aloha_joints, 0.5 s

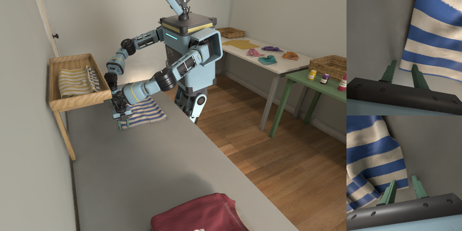R joints 83 15 -109 62 87 -64 -25, 517 -117 813, -1 0 -100, 97 -25 -1, 40. L joints 81 23 -103 60 86 -65 -49, 535 196 814, -1 0 -100, -100 -1 1, 40. Torso joints 515. Base. Camera 715 1285 1611, -36 -75 -56, -90 44 0
[1.409, 0.399, -1.804, 1.055, 1.496, -1.133, -0.861, 0.36, 1.446, 0.258, -1.897, 1.082, 1.520, -1.109, -0.444, 0.37, 0.515, 0.000, 0.000, 0.000]

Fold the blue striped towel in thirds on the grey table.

[1.412, 0.409, -1.805, 1.078, 1.492, -1.133, -0.850, 0.17, 1.451, 0.265, -1.901, 1.106, 1.508, -1.107, -0.424, 0.19, 0.514, 0.000, 0.000, 0.000]
